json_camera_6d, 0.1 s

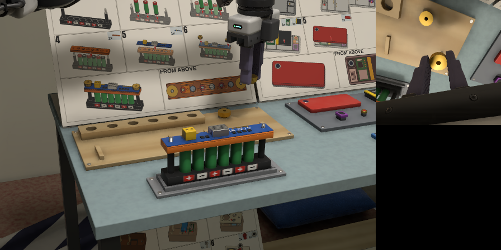R 121 -96 1025, -1 90 43, 61 -33 72, 24. Base. Camera 438, 1 -91 -41
{"arm": {"position": [0.121, -0.096, 1.025], "rotation": [-0.795, -0.268, 0.544, 0.606, -0.334, 0.722], "gripper": 0.024}, "base": [0.000, 0.000, 0.000]}

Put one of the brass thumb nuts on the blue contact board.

{"arm": {"position": [0.121, -0.094, 0.972], "rotation": [-0.789, -0.270, 0.552, 0.614, -0.327, 0.718], "gripper": 0.000}, "base": [0.000, 0.000, -0.001]}
